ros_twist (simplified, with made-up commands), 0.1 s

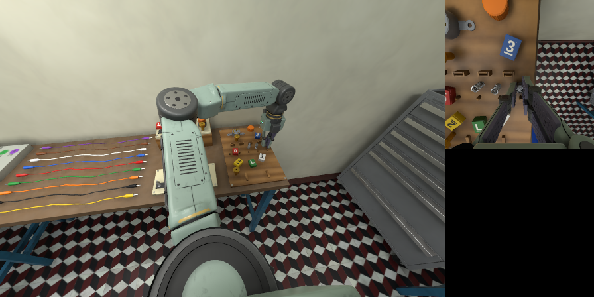R 704 -269 25, 0 1 -100, 2 -100 -1, 10. Base. Head -7 47. Camera 235 -9 516, 68 -8 -73, -12 -99 0

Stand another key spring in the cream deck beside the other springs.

twist: {linear: {x: -0.004, y: 0.010, z: 0.099}, angular: {x: 0.00, y: 0.00, z: 0.00}}
gripper: {position: 0.007}
cmd_vel: {linear: {x: 0.000, y: 0.000}, angular: {z: 0.00}}
head: {pan: 0.00, tilt: 0.00}
